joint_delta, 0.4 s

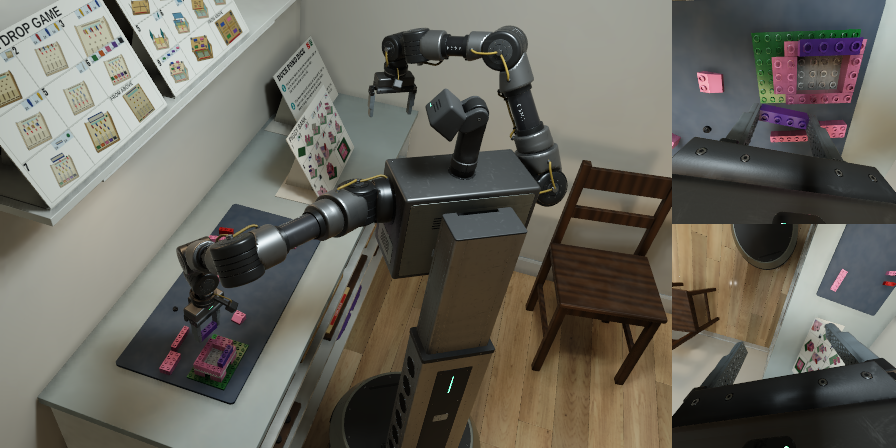R joints 155 -14 -132 84 -26 67 -155, 453 61 1298, 0 0 -100, 0 100 0, 110. L joints 75 127 -113 110 -55 -3 114, 43 663 892, 0 0 -100, -69 72 0, 63. Torso joints 788. Base. Camera -1102 649 2266, 73 -21 -66, -22 -97 6

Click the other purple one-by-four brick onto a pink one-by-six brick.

R500499499498500501500500 L501545486465505525554490 B500500500
